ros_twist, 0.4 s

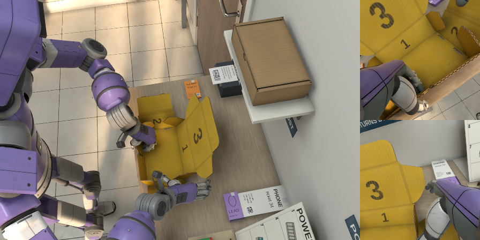R 455 -126 86, 3 70 -72, 94 -26 -21, 96, tips 15 -37 106, 21 129 107, 4 130 108, -13 131 104. L 327 36 19, -32 1 -95, -95 5 32, 21, tips 15 -27 125, 20 -62 123, 4 -64 123, -13 -63 122. Base. Camera 392 -522 1214, 7 47 -88, 98 -18 -2

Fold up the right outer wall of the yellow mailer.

right_twist: {linear: {x: 0.000, y: 0.009, z: -0.003}, angular: {x: 0.00, y: 0.06, z: -0.01}}
right_gripper: {position: 0.096}
right_thumb: {thumb_x: 0.000, thumb_y: 0.000, thumb_z: 0.000}
right_index: {index_x: 0.000, index_y: 0.000, index_z: 0.000}
right_middle: {middle_x: 0.000, middle_y: 0.000, middle_z: 0.000}
right_ring: {ring_x: 0.000, ring_y: 0.000, ring_z: 0.000}
left_twist: {linear: {x: 0.000, y: 0.000, z: 0.000}, angular: {x: 0.00, y: 0.00, z: 0.00}}
left_gripper: {position: 0.025}
left_thumb: {thumb_x: 0.000, thumb_y: 0.000, thumb_z: 0.000}
left_index: {index_x: 0.000, index_y: 0.000, index_z: 0.000}
left_middle: {middle_x: 0.000, middle_y: 0.000, middle_z: 0.000}
left_ring: {ring_x: 0.000, ring_y: 0.000, ring_z: 0.000}
cmd_vel: {linear: {x: 0.000, y: 0.000}, angular: {z: 0.000}}
